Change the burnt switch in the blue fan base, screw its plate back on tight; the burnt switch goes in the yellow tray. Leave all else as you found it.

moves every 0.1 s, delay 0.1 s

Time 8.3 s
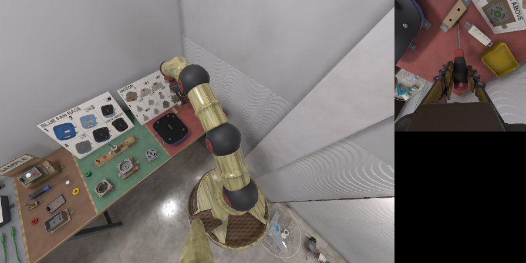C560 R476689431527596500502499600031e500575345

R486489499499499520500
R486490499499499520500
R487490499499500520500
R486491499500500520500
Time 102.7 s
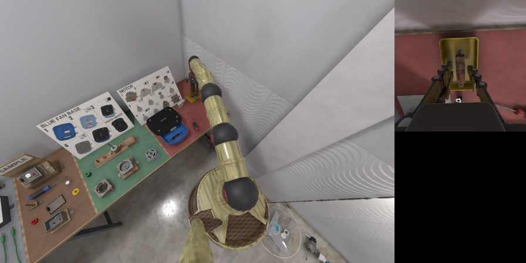C560 R496708471500600500566500425036e518614369

R489467487500498500500
R478469479500496500500
R469473471500494500500
R461482465500494500500
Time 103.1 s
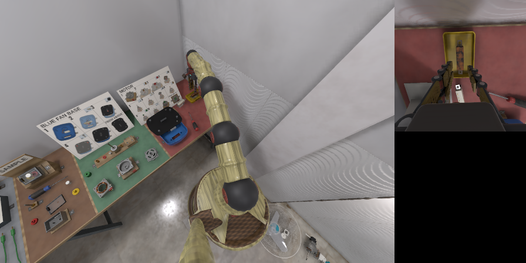C560 R491697467500600500568500426036e516603366

R459492464500493500500
R460504465499493500500
R464511468499494500500
R473512476499496501500
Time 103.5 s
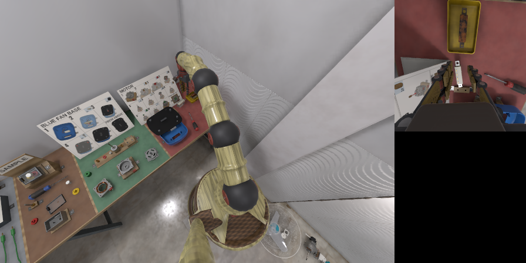C560 R473694452501600500575500434036e506588357

R482509484500497501500
R493504492
hold
hold
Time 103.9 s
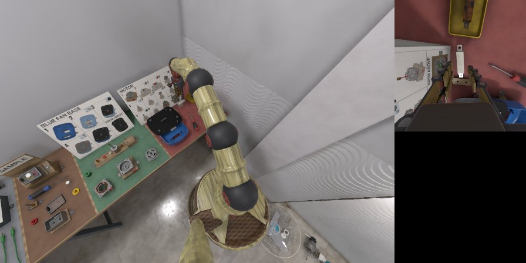C560 R467698446500600500578500437036e504587355

hold
hold
R501497500
R502497501
